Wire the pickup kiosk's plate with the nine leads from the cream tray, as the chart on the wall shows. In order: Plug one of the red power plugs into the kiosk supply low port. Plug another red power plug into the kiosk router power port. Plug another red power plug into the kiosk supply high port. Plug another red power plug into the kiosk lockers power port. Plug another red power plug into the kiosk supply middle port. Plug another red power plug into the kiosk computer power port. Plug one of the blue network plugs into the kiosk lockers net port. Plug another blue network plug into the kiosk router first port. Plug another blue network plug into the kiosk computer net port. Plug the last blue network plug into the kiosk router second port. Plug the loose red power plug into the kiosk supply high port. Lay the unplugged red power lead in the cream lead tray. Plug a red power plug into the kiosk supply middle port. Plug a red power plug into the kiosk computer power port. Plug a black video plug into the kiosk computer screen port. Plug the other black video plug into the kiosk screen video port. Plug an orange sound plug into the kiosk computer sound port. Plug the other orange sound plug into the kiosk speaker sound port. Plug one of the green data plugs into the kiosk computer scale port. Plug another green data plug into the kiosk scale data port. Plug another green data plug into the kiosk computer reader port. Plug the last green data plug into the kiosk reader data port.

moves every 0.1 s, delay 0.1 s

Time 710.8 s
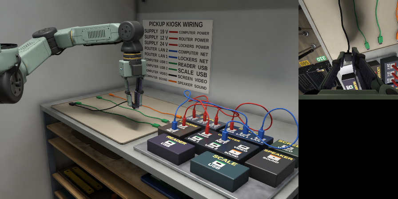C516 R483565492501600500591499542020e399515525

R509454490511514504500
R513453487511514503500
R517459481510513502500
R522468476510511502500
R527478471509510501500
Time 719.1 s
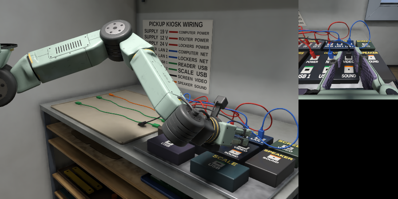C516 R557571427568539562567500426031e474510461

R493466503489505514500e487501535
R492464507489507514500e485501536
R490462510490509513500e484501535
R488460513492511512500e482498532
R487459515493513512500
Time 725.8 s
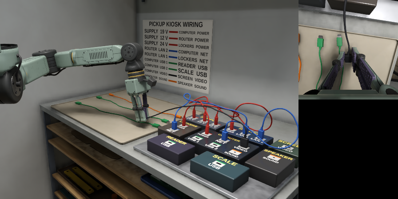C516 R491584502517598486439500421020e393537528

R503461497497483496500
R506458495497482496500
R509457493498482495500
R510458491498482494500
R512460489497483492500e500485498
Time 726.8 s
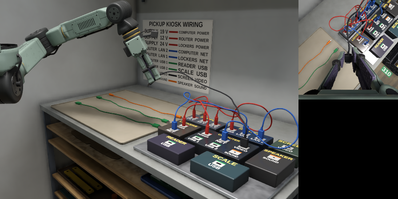C516 R502542493549587498496500400020e392518526

R522474479500487490500
R527479474501488490500
R532487470501490492500e534481489
R536492466501491493500e548494490
R538495464501492494500e554498487
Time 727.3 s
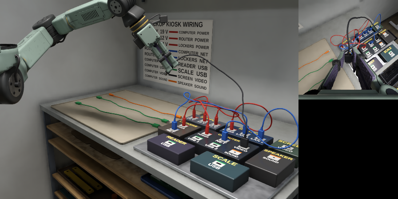C516 R516531480561578511518500402020e402506521

R539497462501493494500e558502483
R540498463502493494500e556502479
R542500464502492494500e559508475
R544502466502492494500e555505470
R544504468502492494500e549500466
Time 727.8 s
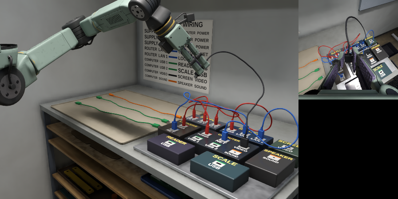C516 R538530461566571522531500405020e432507512

R544504470502492495500
R545505471502492495500
R545506471502493495500
R545507471503493494500
R543510473503492494500
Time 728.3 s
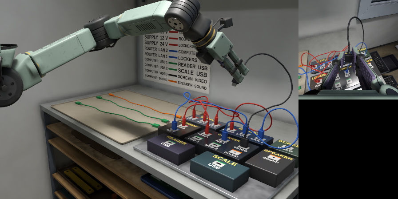C516 R562533445568565534545500411020e457506491

R540515474504492493500
R537523477505492492500
R532531481506492491500
R527539485507491490500e519521461
R523546487509491489500
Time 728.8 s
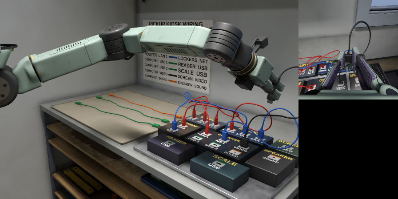C516 R582544432569552550559500419020e473513467

R520544490509492489500
R518541494509494489500
R515534500508496491500
R513528504507497492500e504520479
R510521506506499494500e502512486
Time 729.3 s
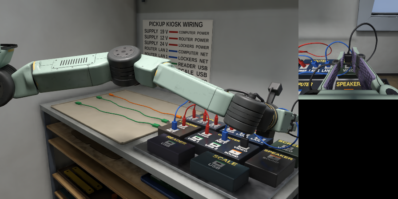C516 R591564429570530565568500427020e481528448

R507514506505500495500e501508492
R503508505e501504497
hold
hold
hold
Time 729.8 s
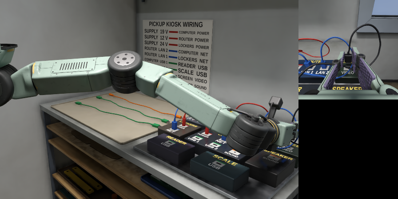C516 R594569430571522567568500427020e482532443

hold
R499505503
R499510506
R499512505501500500500
R500510502
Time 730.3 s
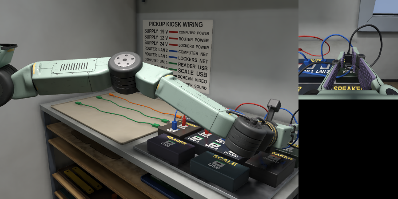C516 R594572432571522567568500427020e482532444

R500506499
R501503499
R501502498
R501501496
hold
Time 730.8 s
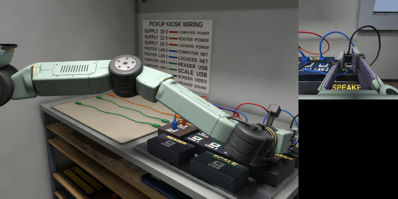C516 R594574432571521567568500427020e482534443

R501500498
R501502500
R501504500
R501505501499500500500
R500505500
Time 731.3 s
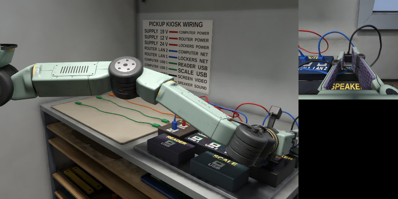C516 R595575431571521567569500427020e482535442

R500505500
R500506500500500501500
hold
hold
R500509500499500502500
R501512500
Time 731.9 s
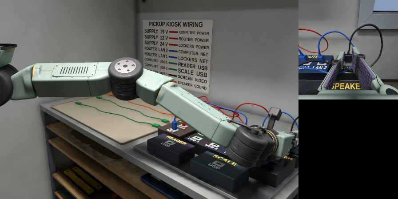C516 R595576431571521567569500427020e482536442

R501514500
R501515501498501502500
R501515501
R501517501498500503500
R501520501
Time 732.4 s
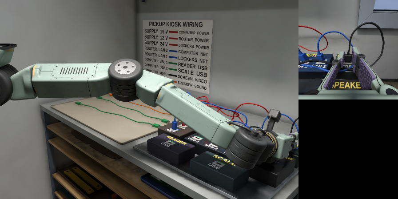C516 R595578431571522567568499427020e482537442

R502522501
R502523501498501504500
hold
hold
R500514500499500504500
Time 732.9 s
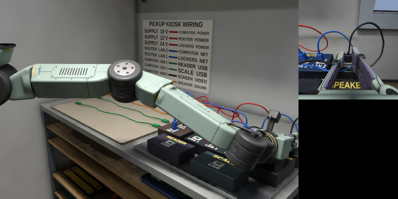C516 R595578431571521567569498427020e482538441

R500506499500500503500
R499502499500500502500
R499499499501501501500
R499498499
hold
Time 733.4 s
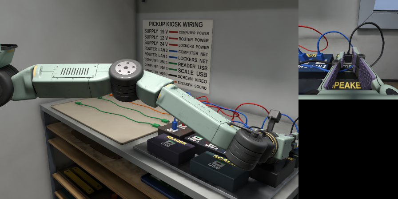C516 R595578431571521567568499427020e482537442

hold
R499500500500500500500
R500501500500500500511
hold
hold
hold
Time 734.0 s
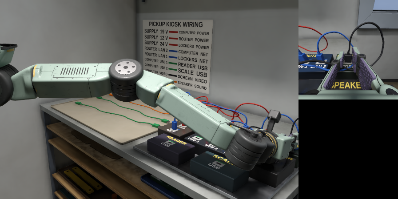C516 R595578431572521567568500427025e482537442

R500500500
R496497496498500502500
R492494493496500504500
R489487492494499507500
R488482493492498509500
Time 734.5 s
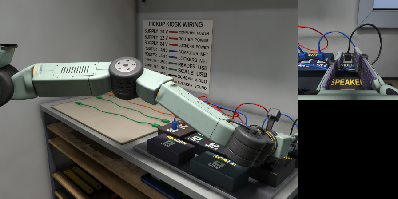C516 R593577430571525566568500427031e482535443

R489475495490497511500
R490470499488496512500
R490466504487495512500
R489463508487493512500
R486461512488491512500
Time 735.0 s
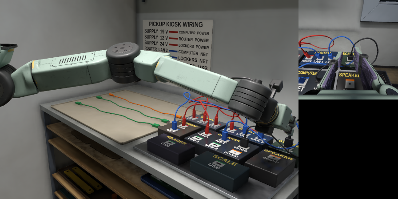C516 R587563428560550562572500431031e480524447

R483460515489490510500
R480460520489488508500
R478459524489486508500
R477461527489485507500
R477468529490486506500
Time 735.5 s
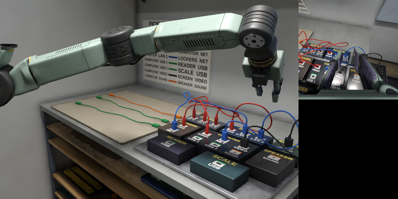C516 R577541437537572558585500447031e478513446

R476476535491485505500
R475485540491485505500
R475494544492486504500
R475499548492486503500
R475502549492486502500
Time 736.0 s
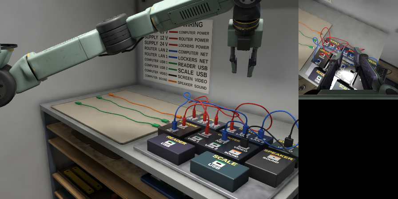C516 R564530456516584551595500470031e474506456

R474503549492486502500
R474503548491486502500
R475502548491486502500
R475502549491486501500
R475502548492486500500
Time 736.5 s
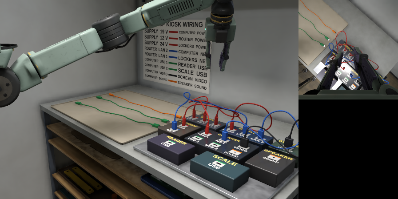C516 R550531482502592539600500495031e466505477

R474502549492486500500
R475503546491486500504
R477509543491486499500
R480517538491485498513
R484527531491485498500e481509526
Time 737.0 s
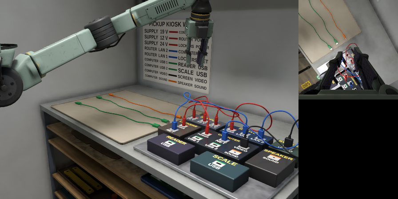C516 R537533506495597524598500521034e456507493

R488534522491485497514e481511525
R490541518491484497500e479517525
R491545516491484496515e479517525
R492545514492484496500e477518523
R492544513493485495504
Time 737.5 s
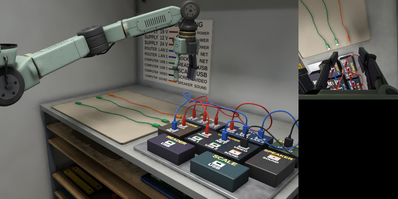C516 R530552519497600506588500548062e445515507

R492542513493486496500
R493536513495489496500
R494529510497491497500
R495522508498493498500
R497513505
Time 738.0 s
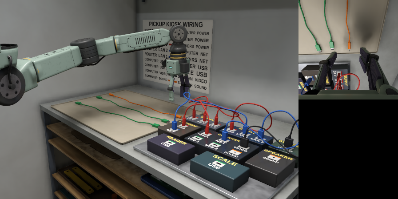C516 R526573525504600496574500567066e435526516

hold
hold
R500499499500500500500
R500501500500500500486
R500506501
R500513503500501500466
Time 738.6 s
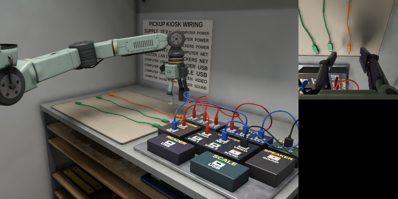C516 R526576526505600495572500569066e434528517

R499518504
R499520504500501500467
R499519503
R499516502
R500512501
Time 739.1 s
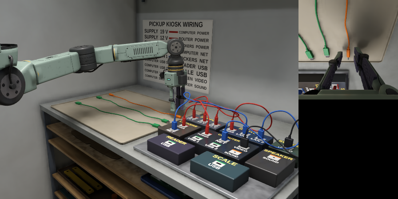C516 R525585528505600495573500568029e433532518

R500509501
R500508500
R500507500
R500506500
R500505500
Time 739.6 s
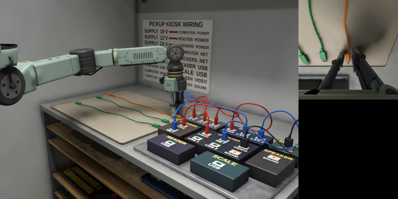C516 R525590528505600495573500568022e433535518

R500504500
hold
hold
R500500500500500500486
hold
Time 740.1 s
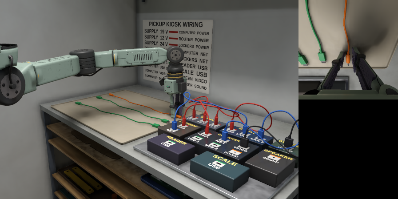C516 R525591528505600495573500568022e433536518

hold
hold
hold
hold
hold
R500500500499500500490
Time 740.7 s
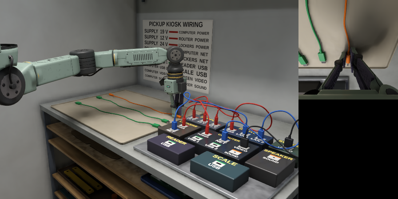C516 R525591528505600495573500568011e433535518

hold
hold
hold
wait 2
R500492501501502500500
R499482502502505501500
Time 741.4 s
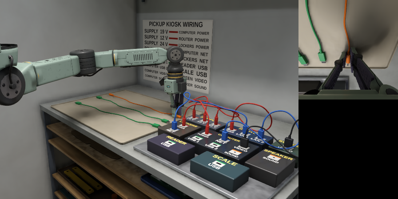C516 R525592528505600494573500568011e433536518

R498473501503507502500
R498467501504509503500
R499464501505511505500
R500460500507513505500
R501457498509515505500
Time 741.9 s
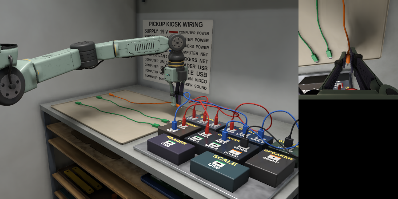C516 R524578529500600500582500557011e435527516

R502455497510516505500
R504453493510516505500
R505452490511515504500
R507451486511515504500
R508454483511514503500
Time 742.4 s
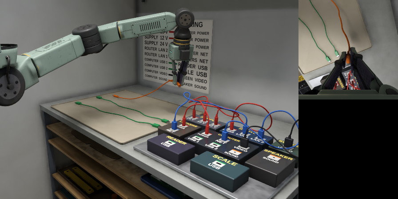C516 R526553526494598519595499532011e441512509

R510461478511515502500
R512468474512515502500
R514477470512515501500
R516484467512515500500
R515490464512515500500e507493488
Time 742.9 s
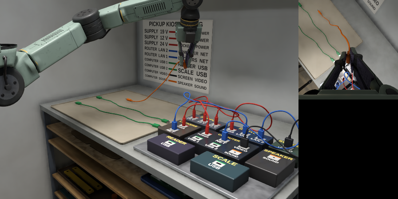C516 R532534514498592540600500505011e446500499

R514493460511514499500
R513497456509512499500
R512500452508510499500
R511502450507509499500
R510504447506508498500
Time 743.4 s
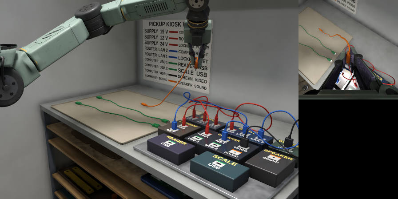C516 R539531492510582556598500481011e451496492

R510504444505508498500
R510505444505508498500
R510505445506508498500
R509505446506508498500
R509506446506509498500
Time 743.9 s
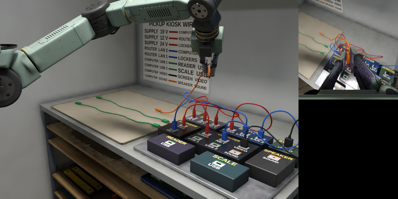C516 R545533464522575562595500467011e459496479

R509508450506509497500
R508514457508510496500
R507520464509511495500
R506527471510512493500
R505531478511512492500
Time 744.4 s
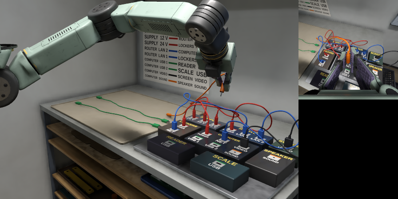C516 R550539439537564567587500451011e467498466

R504534480512513491500
R504534481511513491500
R504534482511512491500
R505531485510510491500
R506529488509508491500
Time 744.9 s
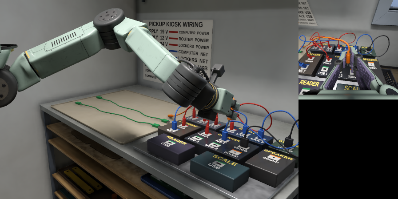C516 R552557428561542568574500433011e471504461

R506526492508505491500
R506520496507503493500
R505514498505501495500
R503507500503500497500
R501502500
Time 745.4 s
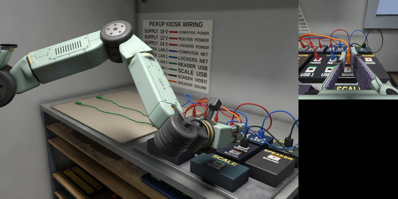C516 R555569424571523567568500427011e476512455

hold
hold
hold
R500501500
R500504500
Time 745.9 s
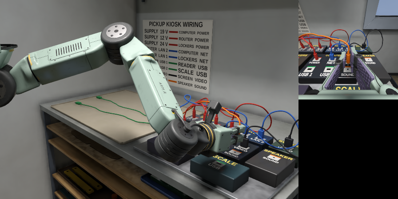C516 R556569424571522567568500427011e477513454

R500508500
R500509500
R500508500
R500506500
R500504501
